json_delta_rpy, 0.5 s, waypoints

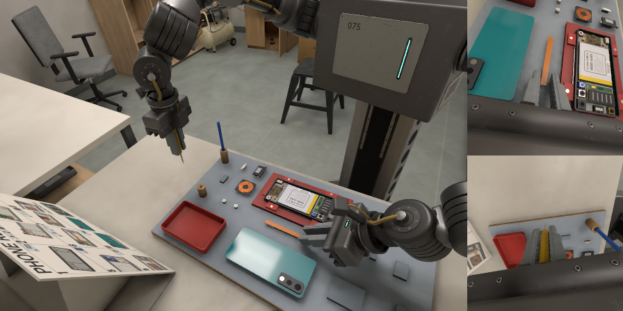R 636 -206 139, 0 0 -100, -94 -35 0, 14. L 559 136 39, 21 -74 -64, -96 -28 0, 16. Camera 849 308 552, -45 -61 -65, -74 66 -10

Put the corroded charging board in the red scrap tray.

{"right": {"position": {"x": -0.1, "y": -1.0, "z": 0.4}, "rotation": {"roll": -0.1, "pitch": -0.2, "yaw": 0.1}, "grip": 0.00}, "left": {"position": {"x": -25.6, "y": -68.2, "z": 27.7}, "rotation": {"roll": -0.3, "pitch": 0.0, "yaw": -0.3}, "grip": 0.12}}
